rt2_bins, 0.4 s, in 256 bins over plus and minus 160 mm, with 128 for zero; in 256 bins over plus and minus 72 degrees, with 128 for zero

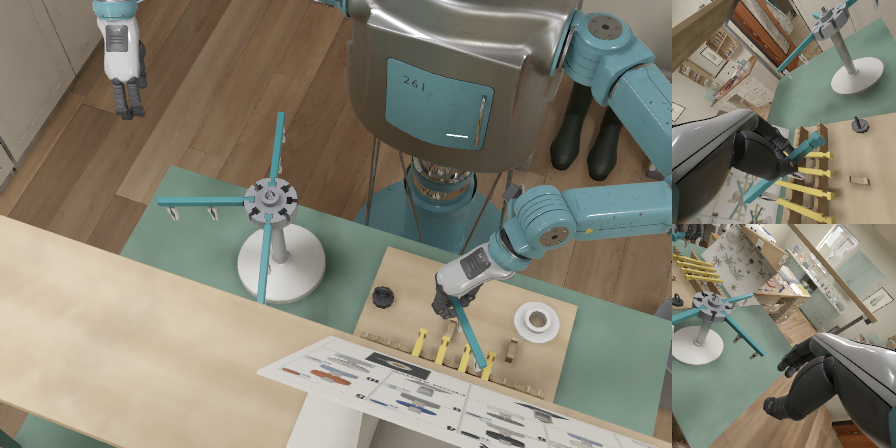R 426 -420 333, 0 0 -100, 94 34 0, 44, tips 15 17 124, 22 76 125, 4 76 125. L 526 165 215, 6 4 -100, -67 75 -1, 7, tips 14 -37 125, 22 -59 127, 4 -59 128. Base. Camera 1098 232 1400, -46 -21 -86, -38 92 -2

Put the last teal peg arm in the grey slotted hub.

0 128 128 128 128 128 128 139 128 128 128 128 128 128 128 128 128 112 78 145 127 127 156 255 128 128 128 128 128 128 128 128 128 128 128 128
